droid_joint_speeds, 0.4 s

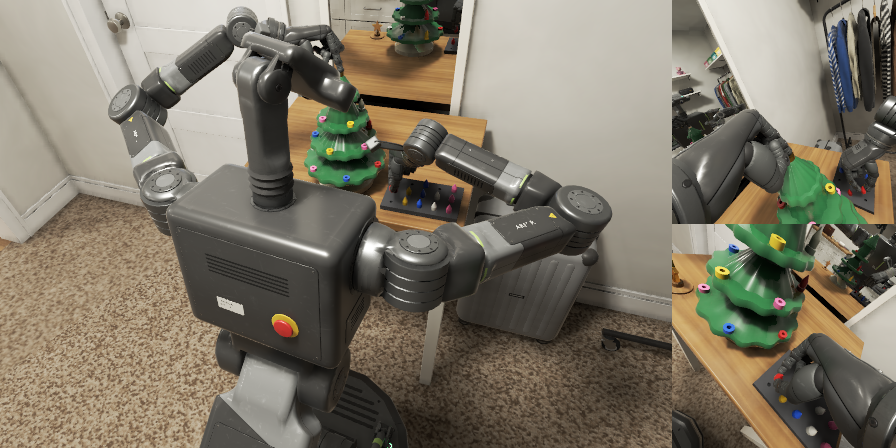R joints 86 44 -76 124 61 -70 58, 451 -57 869, -8 15 -98, 90 44 0, 0, tips 15 35 124, 16 57 125, 6 44 67, -10 40 59, -21 40 54. L joints 102 55 -63 106 105 -49 17, 510 97 1120, 10 -57 -81, -69 55 -47, 0, tips 21 -44 80, 17 -49 125, 6 -44 74, -10 -40 66, -22 -39 60. Torso joints 189. Base. Camera -377 -325 1596, 63 33 -70, 40 -91 -7

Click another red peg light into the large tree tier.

[0.24, -0.18, 0.04, -0.08, -0.06, -0.48, 0.67, 1.00, 0.000, 0.000, 0.000, 0.000, 0.000, 0.000, 0.000, 0.002, -0.007, 0.000, 0.002, -0.008, -0.001, 0.004, -0.005, 0.04, 0.01, -0.05, 0.00, 0.02, 0.03, -0.01, 1.00, 0.000, 0.000, 0.000, 0.000, 0.003, -0.003, 0.000, 0.000, 0.000, 0.000, 0.000, 0.000, 0.000, 0.000, 0.000, 0.000, 0.000, 0.000, 0.000]
